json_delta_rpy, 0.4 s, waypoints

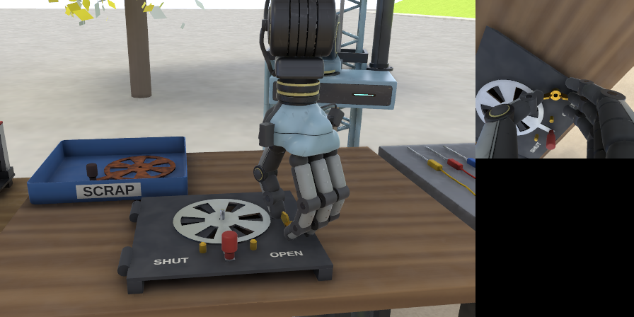R 845 8 61, 0 0 -100, 65 76 0, 44, tips 0 -33 176, 30 28 177, 0 35 178, -30 28 177. Base. Camera 1480 49 372, -93 -18 -33, -20 98 0

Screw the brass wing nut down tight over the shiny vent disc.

{"arm": {"position": {"x": -9.3, "y": -45.9, "z": 19.5}, "rotation": {"roll": -0.1, "pitch": -0.1, "yaw": 17.6}, "grip": 0.19, "thumb": {"thumb_x": 0.0, "thumb_y": 5.1, "thumb_z": -1.0}, "index": {"index_x": 0.0, "index_y": -0.2, "index_z": 0.2}, "middle": {"middle_x": 0.0, "middle_y": -8.3, "middle_z": -1.2}, "ring": {"ring_x": 0.0, "ring_y": -0.1, "ring_z": 0.1}}}
